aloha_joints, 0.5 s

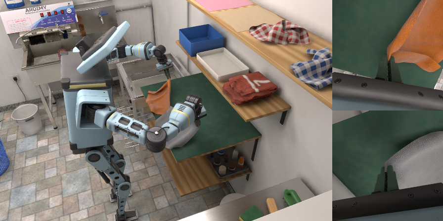R joints 81 48 -70 90 78 -81 -52, 545 -272 1009, 20 17 -96, -98 -1 -21, 3. L joints 81 48 -69 91 78 -81 -52, 542 271 1010, 20 -18 -96, -98 1 -21, 4. Torso joints 509. Base. Camera 70 -1358 2092, 20 75 -64, 95 -30 -5
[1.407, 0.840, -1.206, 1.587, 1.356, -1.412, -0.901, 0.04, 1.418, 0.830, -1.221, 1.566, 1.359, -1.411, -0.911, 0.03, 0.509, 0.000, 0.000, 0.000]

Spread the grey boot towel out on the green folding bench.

[1.403, 0.752, -1.214, 1.427, 1.291, -1.344, -0.973, 0.00, 1.415, 0.741, -1.228, 1.403, 1.296, -1.347, -0.987, 0.00, 0.509, 0.000, 0.000, 0.000]
